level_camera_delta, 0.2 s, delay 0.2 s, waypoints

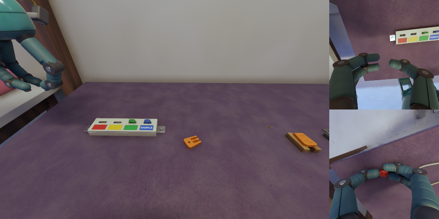R 661 243 36, -1 100 0, -96 -1 29, 12, tips 0 -18 129, 12 6 130, -12 16 130. L -239 111 220, 0 100 -1, 98 0 -18, 18, tips 0 18 130, 12 -17 131, -12 -17 130. Base. Head 0 36. Camera 242, 0 59 81, 100 0 0

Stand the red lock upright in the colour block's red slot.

R500501500500500500493t500505499i500499499m500496499 L500500500500500500501t500501500i500500500m500500500 B500500500 E500499
